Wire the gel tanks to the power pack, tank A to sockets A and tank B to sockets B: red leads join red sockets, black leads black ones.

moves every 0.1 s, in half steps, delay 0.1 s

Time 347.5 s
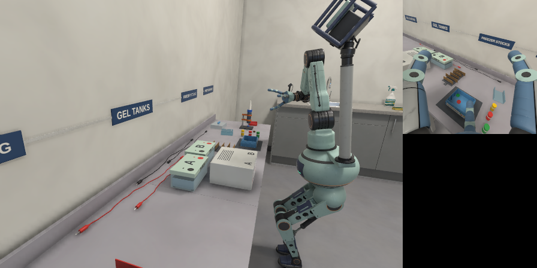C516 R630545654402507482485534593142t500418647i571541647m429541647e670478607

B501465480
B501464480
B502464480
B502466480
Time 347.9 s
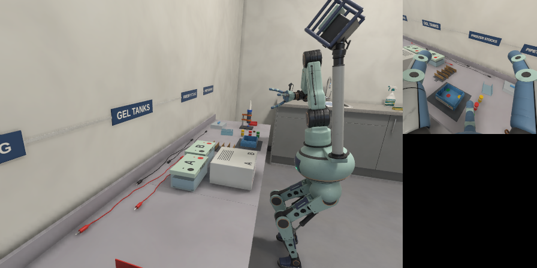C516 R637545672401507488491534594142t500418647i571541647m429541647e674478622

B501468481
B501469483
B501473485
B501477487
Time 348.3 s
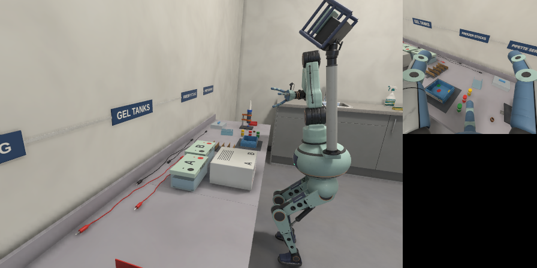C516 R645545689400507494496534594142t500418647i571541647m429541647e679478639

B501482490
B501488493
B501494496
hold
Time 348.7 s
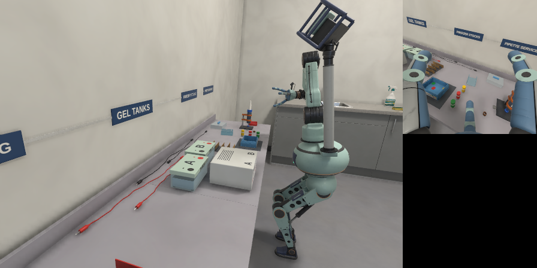C516 R649545695400507496499534594142t500418647i571541647m429541647e681478645

hold
hold
hold
hold
R498488501513498489500t500511500i491495500m509495500
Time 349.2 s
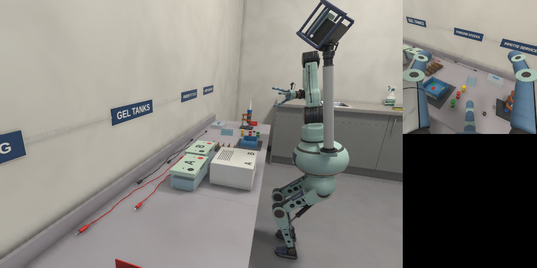C516 R648545695400507496499534594142t500418647i571541647m429541647e681478644

R494476502526498476500t500512500i490494500m510494500
R490474501529496475500t500511500i491495500m509495500
R488480502526494478500t500507499i491495499m509495499
R487484505522494479500t500506500i491495500m509495500
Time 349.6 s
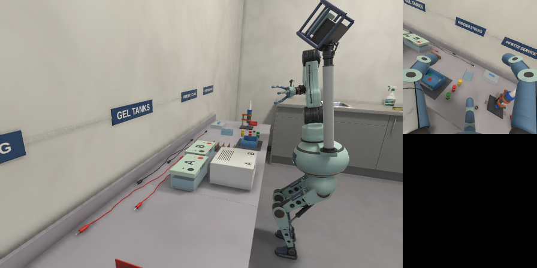C516 R647541695403523496500517599123t500431647i560535647m440535647e677474634

R485482505522494479500t500505500i491495500m509495500
R477480506527490475500t500506500i490494500m510494500
R467482509532486472500t500507500i490494500m510494500
R456484513537482468500t500508500i490494500m510494500
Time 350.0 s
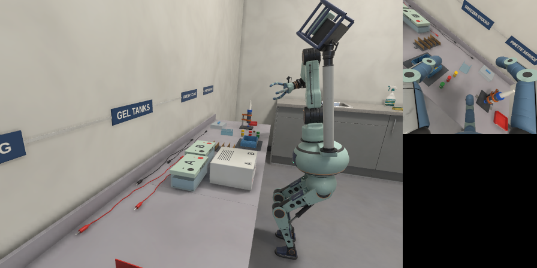C516 R643537697409540496495498600101t500438647i549528647m451528647e673473625

R448486516541478466500t500508500i490494500m510494500
R447492517538478470500t500508500i490494500m510494500
R445496517537478472500t500508500i490494500m510494500
R440498517537476474500t500508500i489494500m511494500
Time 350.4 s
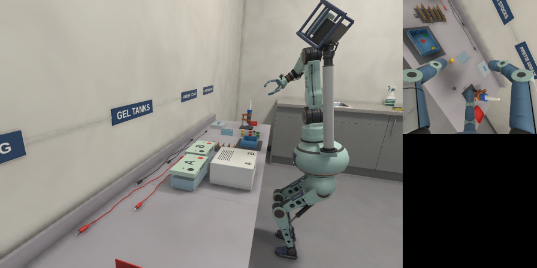C516 R633536700420560497478475594079t500447647i539522647m461522647e671473619

R435500519539474473500t500511500i489494500m511494500
R428504519541472473500t500512500i489494500m511494500
R426508520540470475500t500512500i489494500m511494500
R422512519541468477500t500512500i495497500m505497500
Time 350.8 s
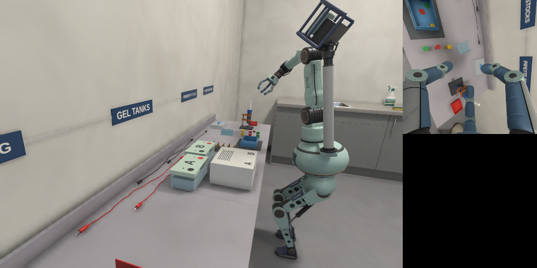C516 R617537705436577503450455574049t500461647i525515647m475515647e670473618

R420514520539466480500t500513500i495497500m505497500
R420516520538466482500t500512500
R424518518536468483500t500508497i487493495m513493495
R435516514531472485500t500504500i499500500m501500500
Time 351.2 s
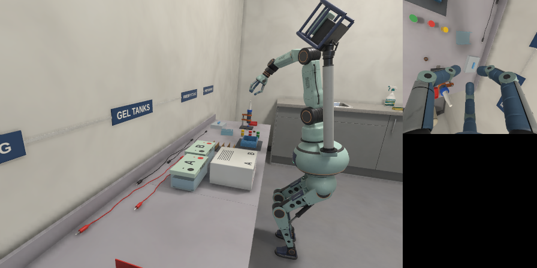C516 R601539709445583511429448547032t500474647i520511647m480511647e668473621

R446514510524478489500i502501500m498501500
R452512508520480491500
R450514509520480491500
R436518512526474489500
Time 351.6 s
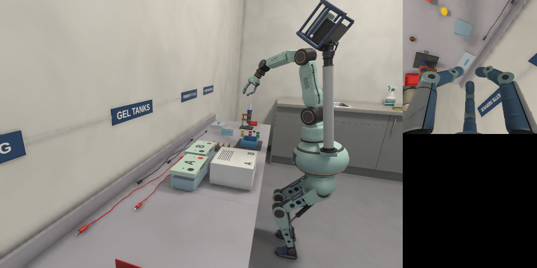C516 R587543712452586519417449520027t500478647i518511646m481511646e663475627

R422524513531466487500
R411530512534462484500
R408532511534460484500
R407532507534460484500
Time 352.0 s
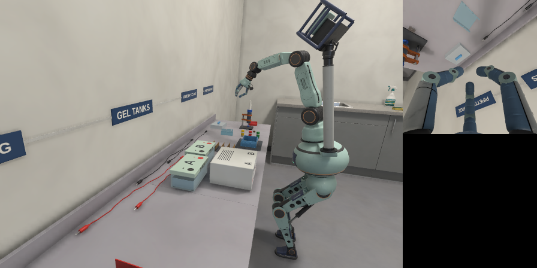C516 R572548714455586526411456491028t500478647i519511646m481511646e656478632

R408534505534460482500
R408538498531460480500
R407542495531460480500
R409548490531458479500
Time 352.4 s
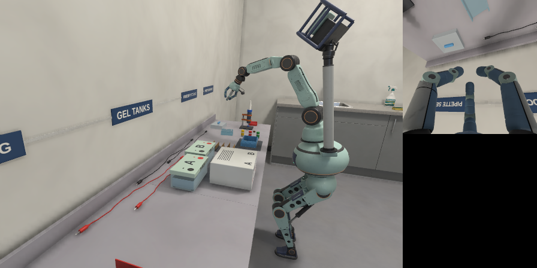C516 R552555715458585534414475455028t500478647i519511647m481511647e644486638

R412552486530458477500
R417558482529460475500
R425564480527462474500
R433574477527464469500
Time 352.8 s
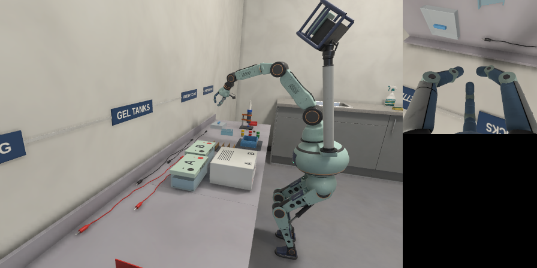C516 R533567712462584540430503428028t500478647i519511647m481511647e629496642

R441584478527464467500
R451588481526468465500
R463590485527472463500
R471592489527474461500
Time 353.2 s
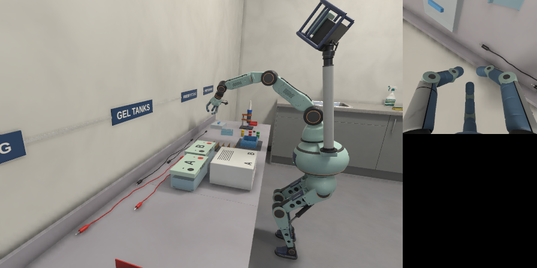C516 R520585707472583548457533416028t500478647i519511647m481511647e615512642

R478596493526476459500
R485602499530480458500
R489600504530484460500
R492582503525488468500
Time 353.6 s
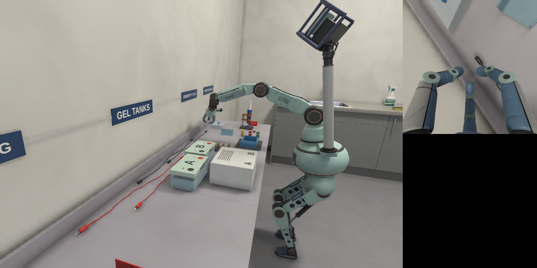C516 R515609706490577563490562422028t500478647i519511647m481511647e600540639

R499552503518494479500
R503524501
R501508502503500497500
hold
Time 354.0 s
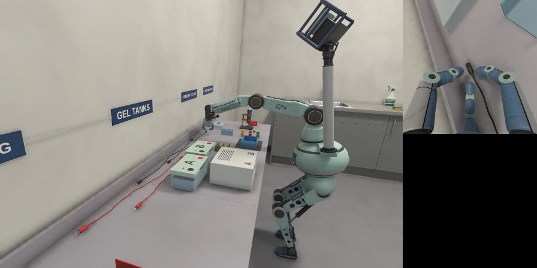C516 R515618707497571571503571429028t500478647i519511647m481511647e597549638

hold
hold
hold
R490504501500494500500
R480508505500488500500
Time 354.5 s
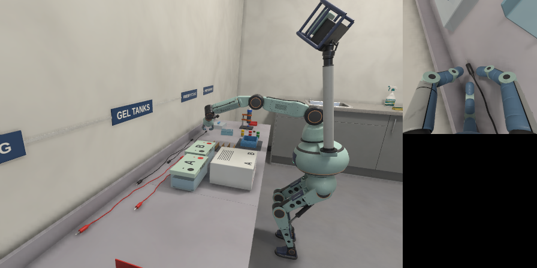C516 R515618707498571571503571429028t500478647i519511647m481511647e597550638

R486516515500490500500
R492522526
R496524531
R495526529
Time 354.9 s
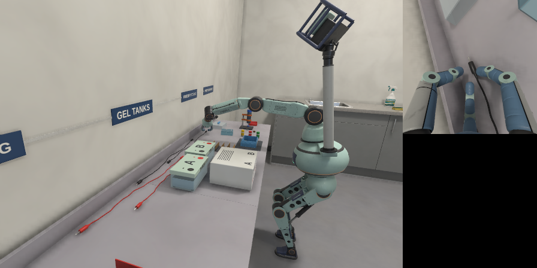C516 R512622711494571570507571430028t500478647i519511647m481511647e597559641

R498520518
R500516506t500503500i497498500m503498500
R499512503t500504498i496497498m504497498
R498514501t500503500i497498500m503498500
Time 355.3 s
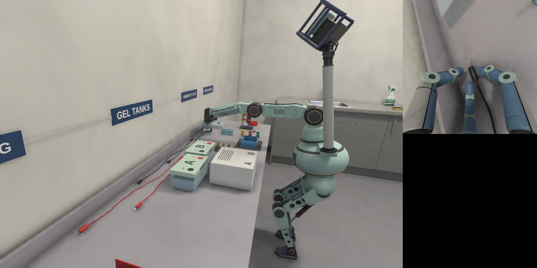C516 R512626714493571570507571430025t500479647i518510647m482510646e597567642

R500512500t500505498i495498498m505498498
Rt500508497i490496496m509497496
Rt500512495i486494493m514494493
Rt500501501i503504502m497504502
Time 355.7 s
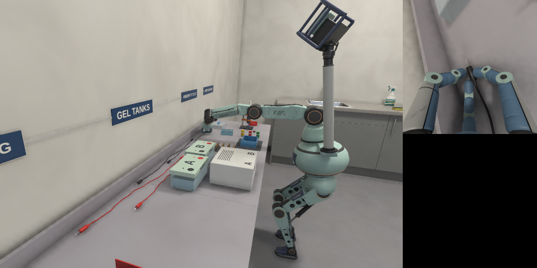C516 R512627714493571571507571430014t500485645i514506644m486506644e597568642

Rt500494503i503505502
Rt500497501i496501499m502502500
Rt500505497i490497495m509497496
Rt500511495i485494493m514495494
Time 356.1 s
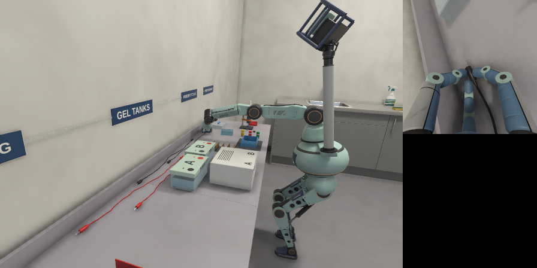C516 R512628714493570571507571430014t500485645i514506645m486505644e597568642

hold
R500498500t500505498m513496494
R500488500
R500476500
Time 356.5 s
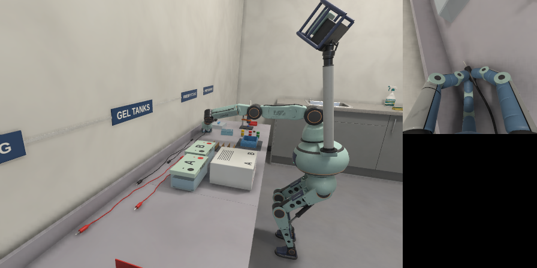C516 R512628714493571571507571430008t500491643i512504644m487504644e597568642

R500458500i486496493
R502454499
R502468499
R500488500
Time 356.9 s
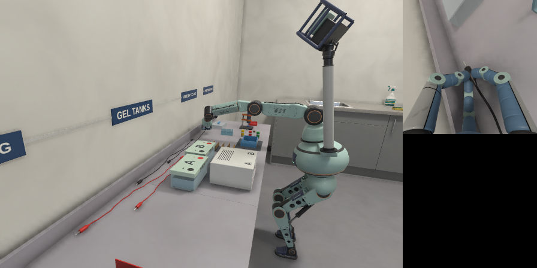C516 R512620714493571571507571430007t500491643i512504644m487504644e597560642

hold
Ri485497492m513497493
R502496499t500503499i486497493
R501476491t500502499i486498493m513497494
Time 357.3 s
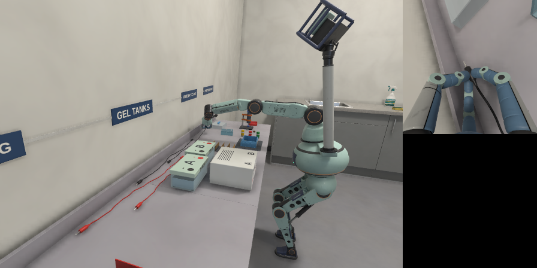C516 R512619714493571571507571430007t500491643i512504644m487504644e597559642

R502452480499498498500m512497494
R505434460496494495500t500501499i487498493m512498494
R506424445496492495500
R506418432496490495500i487498494
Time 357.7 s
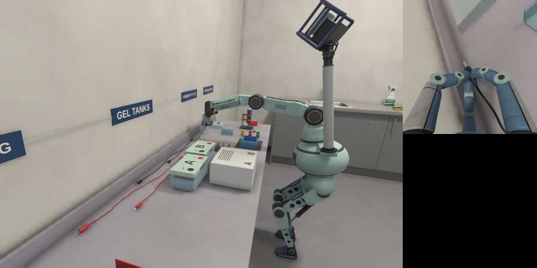C516 R512608708492572569511570429007t500491643i512504644m488504644e599541638

R509424429496490495500i487499494m511498495
R508424425497490497500t500501500
R509426425498490501500
R509428423498488505500
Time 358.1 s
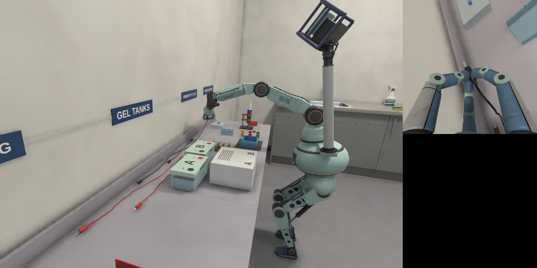C516 R514593694489573568517568429008t500491643i513504644m488504644e603526632

R509430423496488508500
R509430423495490510500
R509428418494490513500
R509430418492488513500i486499494
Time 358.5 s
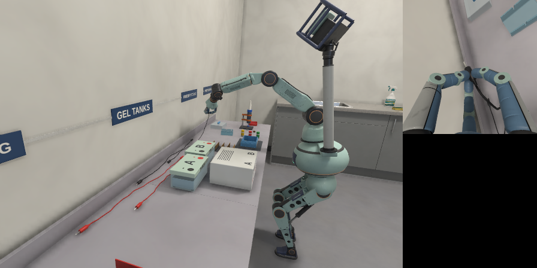C516 R515577677479573565519568429008t500491643i512504644m488504644e612508624

R508432421491488512500
R508434421489490512500
R507434419488490513500i486499493m512498494
R509432418485490512500
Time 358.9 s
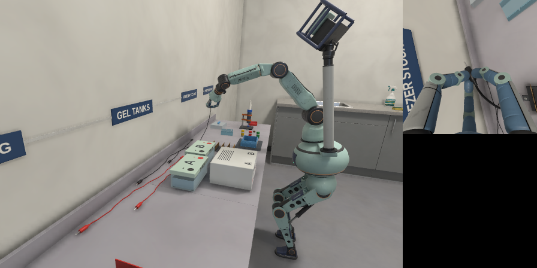C516 R517560657465574557518565427008t500491643i512505645m487505644e626493617

R509432418483492512500t501500500
R509432418481492513500
R509434418481490511500
R509434418479490512500
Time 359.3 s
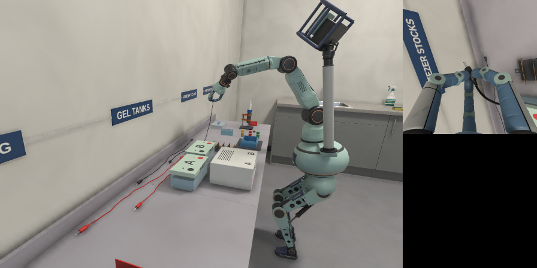C516 R518547641455576547518559421008t500491643i512505645m487505644e633487614

R507434419476490511500
R507434419475488509500
R507434419475486507500
R507436419473486507500
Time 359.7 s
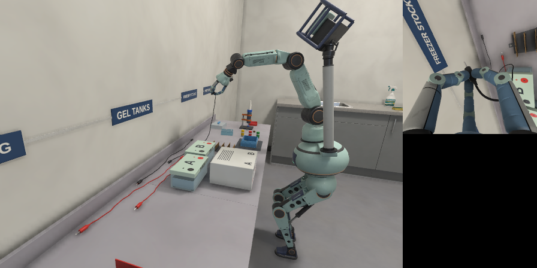C516 R520532622446579530520546414008t500491643i512505645m487505644e641482612

R507436419470486506500t500499500
R507436419470484504500
R507436419470482504500
R506438420468478505500
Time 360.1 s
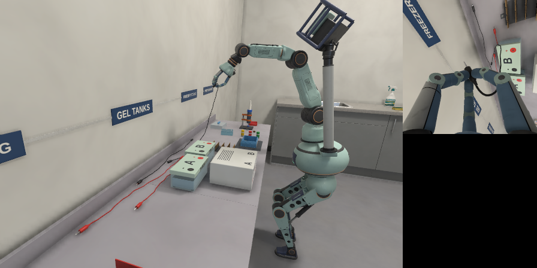C516 R522516601440580504529526408008t500490643i512505645m487505644e646480611

R506440421468478505500
R503452437473482503500t500500501i486499493
R502468457482486502500
R499484479492492501500
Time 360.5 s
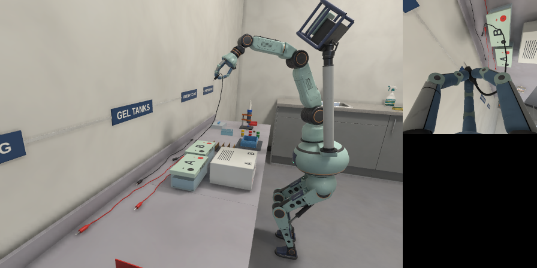C516 R524505586439577481541510409008t500490643i512505644m487505644e645480610

hold
R500500500498498501500i485499493m513498494
hold
hold
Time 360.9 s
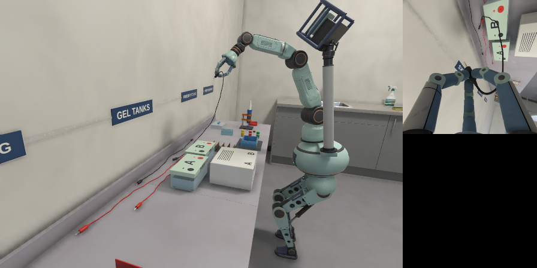C516 R523503583439575476544507411008t500490644i512505644m487505644e645480611

hold
B500502500
B500504500
B500506500
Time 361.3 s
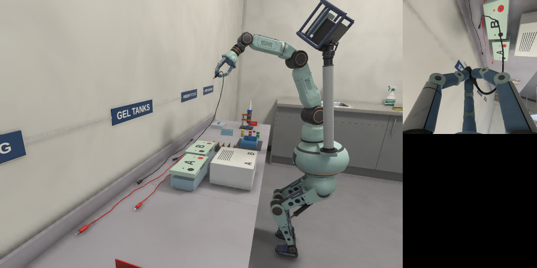C516 R523503583439575475544507411008t500490644i512505644m487505644e645480610

B500508500
Rt500499500 B500511500
B500514501
B500516501
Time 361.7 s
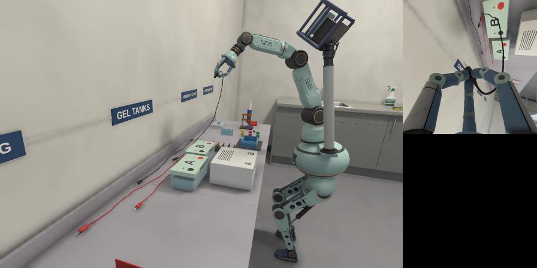C516 R522503580439575475544507411008t500490644i512505644m487505644e643480605

B500518500
B500521500
B500523501
B500525501
